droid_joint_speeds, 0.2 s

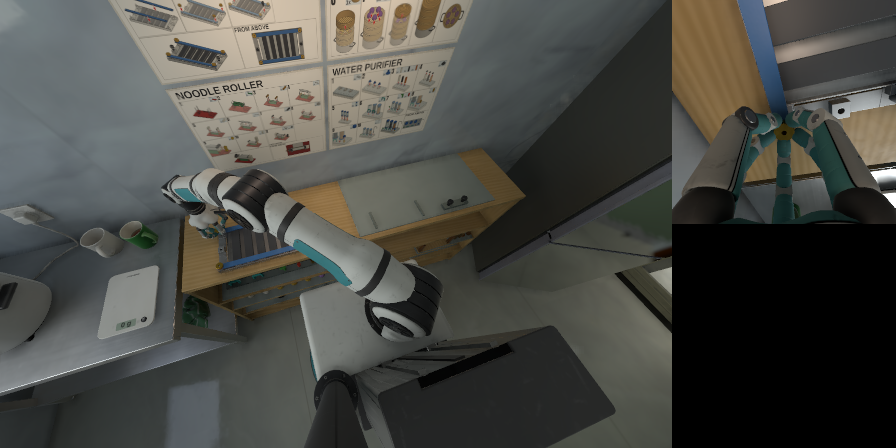R joints -44 66 55 0 59 -69, 567 493 845, 0 0 -100, -39 92 0, 20, tips 0 -18 146, 17 -6 147, 11 15 146, -11 14 146, -17 -5 146. Torso joints 701. Base. Camera 8 170 1631, 49 -15 -86, -30 -96 0

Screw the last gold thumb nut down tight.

[0.00, 0.01, -0.02, 0.00, 0.02, 1.97, 0.97, 0.000, 0.000, 0.000, 0.000, 0.000, 0.000, 0.000, 0.000, 0.000, 0.000, 0.000, 0.000, 0.000, 0.000, 0.000, 0.000, 0.000, 0.000, 0.00]
